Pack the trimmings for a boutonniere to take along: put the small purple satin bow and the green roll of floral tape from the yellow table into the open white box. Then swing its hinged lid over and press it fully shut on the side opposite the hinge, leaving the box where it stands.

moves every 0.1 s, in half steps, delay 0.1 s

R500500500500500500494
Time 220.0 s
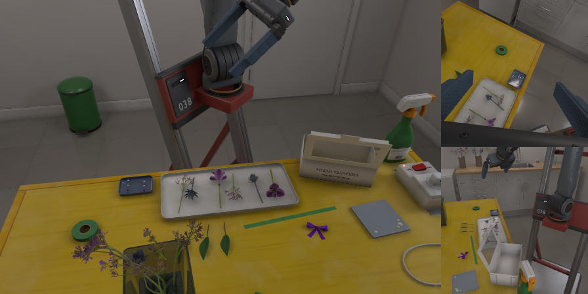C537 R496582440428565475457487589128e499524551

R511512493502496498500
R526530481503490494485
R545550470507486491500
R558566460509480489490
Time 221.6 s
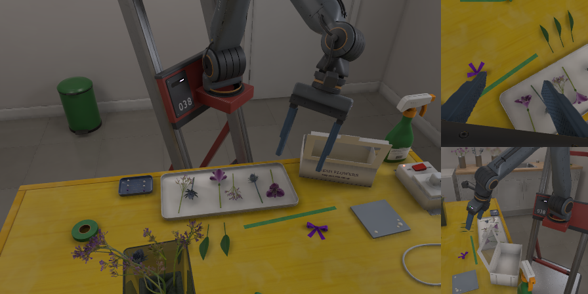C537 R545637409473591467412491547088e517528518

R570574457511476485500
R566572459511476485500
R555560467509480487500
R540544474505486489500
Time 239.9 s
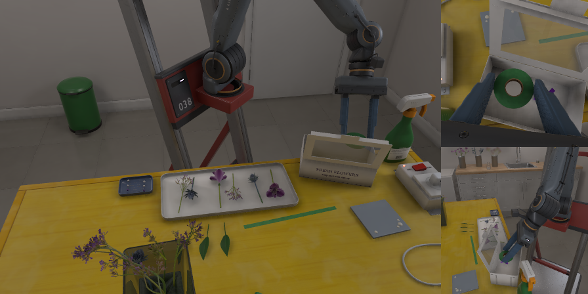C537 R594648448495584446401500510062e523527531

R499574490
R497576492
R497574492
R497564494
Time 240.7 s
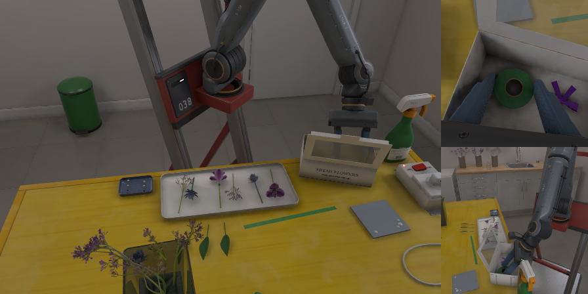C537 R593673445495584446400500509062e538533521

hold
hold
hold
R500472500
R500442500
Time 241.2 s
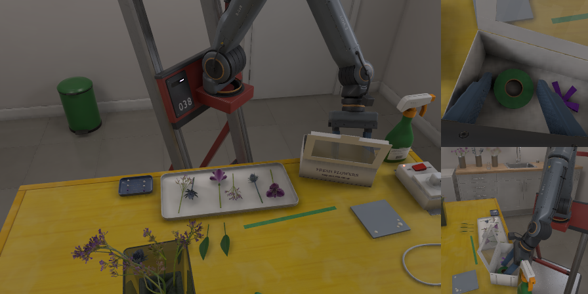C537 R593673445495584446400500509072e537532522

R498414500
R496402496500500500486
R489392489
R482394480498500500467
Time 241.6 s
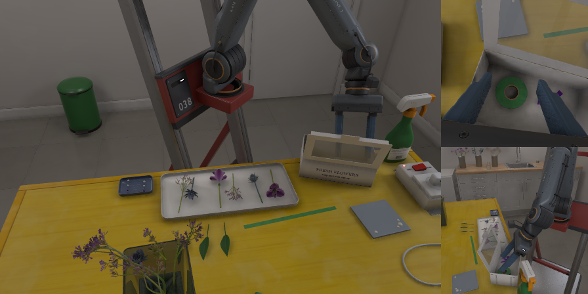C537 R592654444495584446400500509072e525527529

R473396472
R467400469498502500471
R463400465
R464406461498500502488
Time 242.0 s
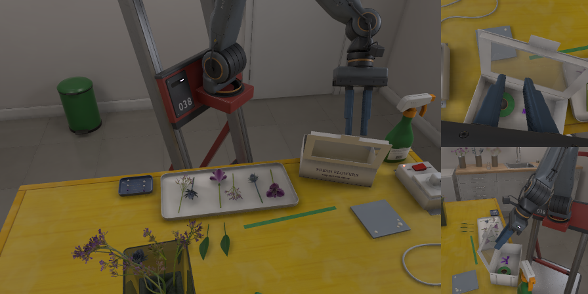C537 R586631439495584445400501510019e513525536

R465424451496500502500
R470448441496500502494
R476478438498500500500
R482506439
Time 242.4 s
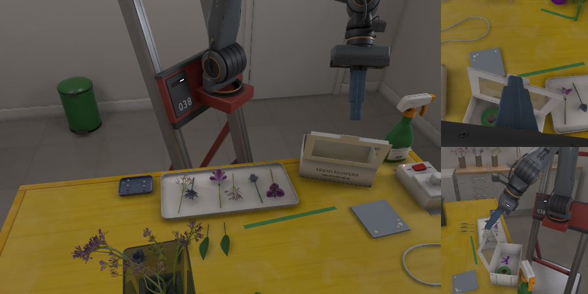C537 R580618429495583444400500509000e510525537

R487534447
R490556457
R493558473
R497546486
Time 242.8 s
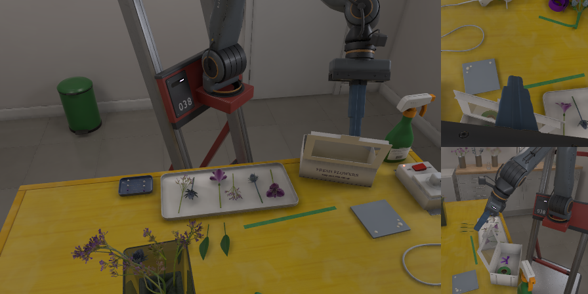C537 R577624418495583444400500509000e515526530

R500526496
R500510498
hold
R500500500
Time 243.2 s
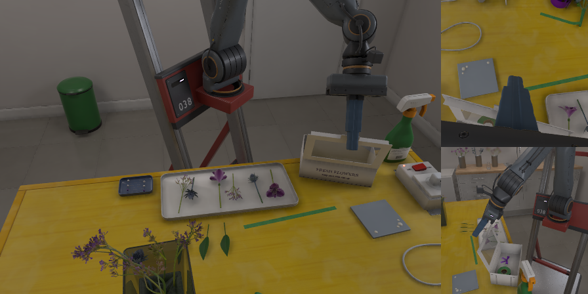C537 R576630416495583444400500509000e517526528

R501498506
R506494524
R510490545
R516490565502500500500
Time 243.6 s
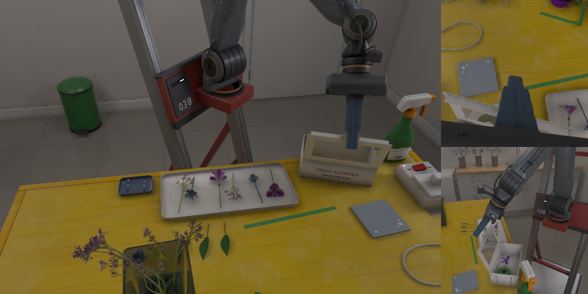C537 R577629419495583444400500509000e515526530

R517492575
R520500580504500500500
R520510580
R520520578504500500500
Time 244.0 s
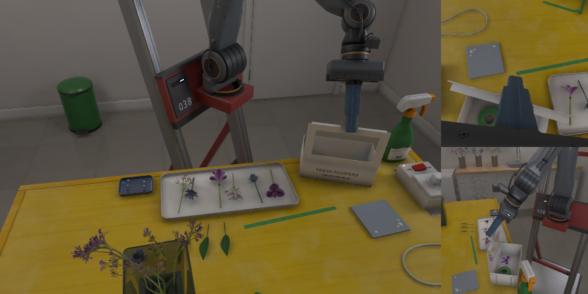C537 R581628435495583445400500509000e511525537

R517528575504500500500
R517538569504500500500
R516548565504500500500
R514558557506500499500
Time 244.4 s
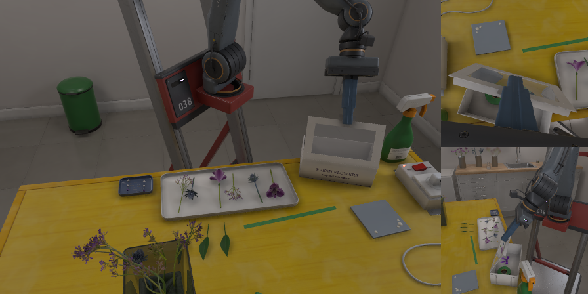C537 R584634449495584446400500509000e510524539

R513564547
R509566533
R504560522
R501546512502500500500
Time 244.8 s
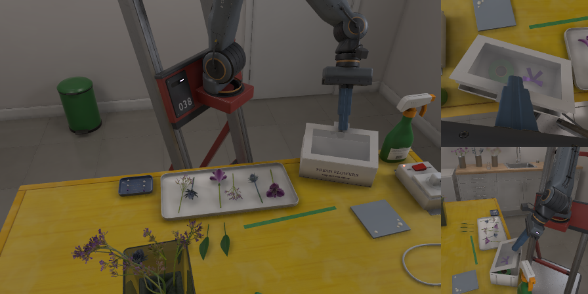C537 R587647460495585448400500510000e515525537

R501534508
R502528504
R502526502
R500516500
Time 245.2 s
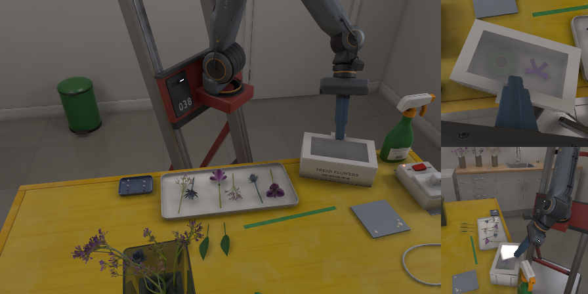C537 R587656461495585448400500510000e519526535

hold
hold
R500482500
R500456502500500500530
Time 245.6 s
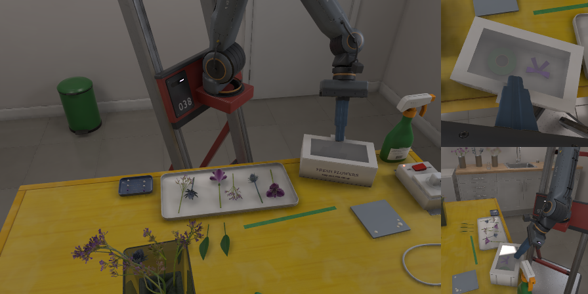C537 R587657462495585448400500510000e520526535

R501428508500500500500
R503414514500500500540
R504412518500500500540
R504420518500500500540
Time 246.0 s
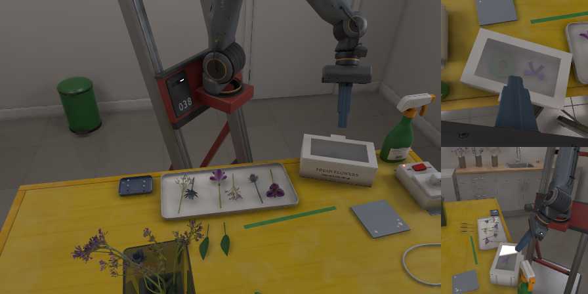C537 R588643463495585448400500510006e512525539

R503440514500500502540
R503458510500500502534
R502480504
R500492500
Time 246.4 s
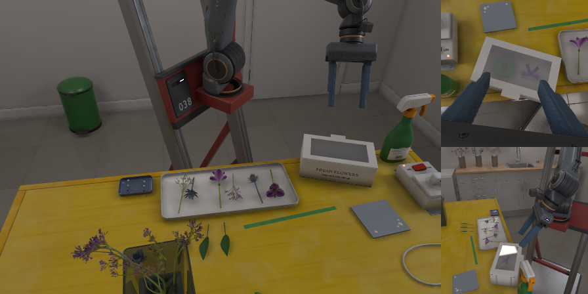C537 R588630466495585448400500509080e505524542

hold
hold
hold
hold
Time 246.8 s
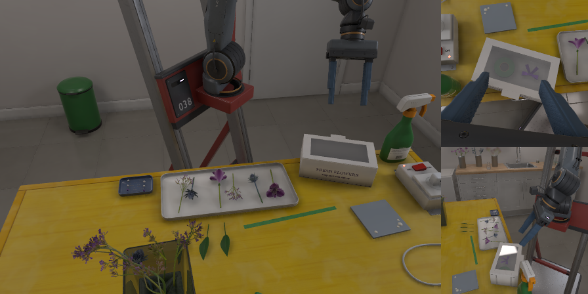C537 R588629466495585448400500509080e504524543

hold
hold
hold
hold
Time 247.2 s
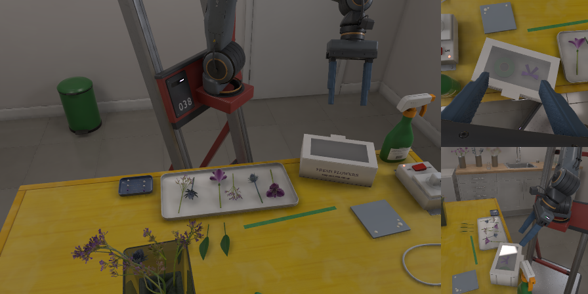C537 R588629466495585448400500509080e504524543

hold
hold
hold
hold
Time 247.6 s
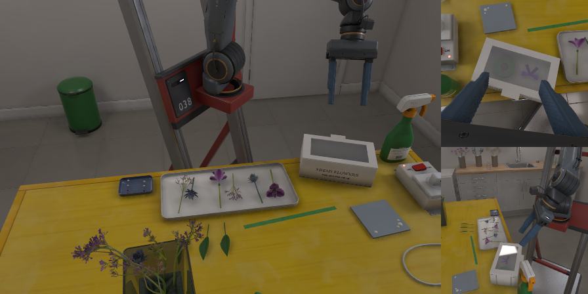C537 R588629466495585448400500509080e504524543

done
